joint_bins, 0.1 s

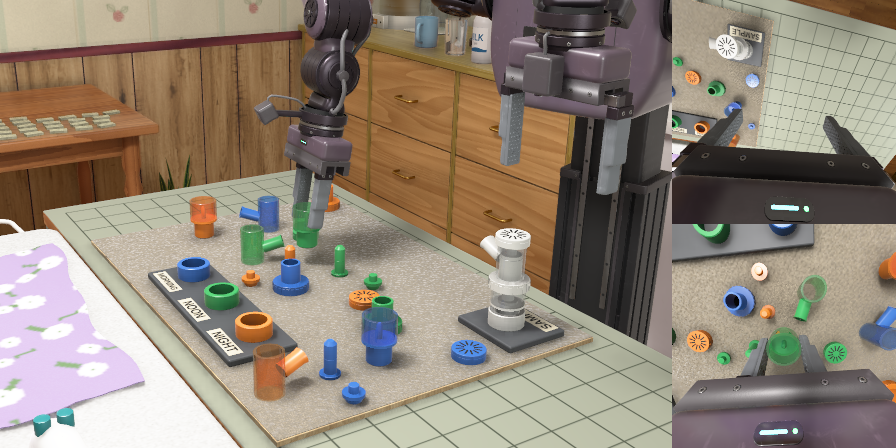R joints 112 41 -122 110 -68 0 -5, 486 -194 943, 16 -6 -99, -32 -95 0, 40. L joints 135 21 -142 76 -70 47 123, 580 237 1125, 0 0 -100, 18 98 0, 110. Torso joints 745. Base. Camera 1348 631 1371, -70 -62 -35, -67 74 1

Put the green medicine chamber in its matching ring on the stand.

131 124 131 119 124 135 124 85 128 128 128 128 128 128 128 255 128 128 128 128
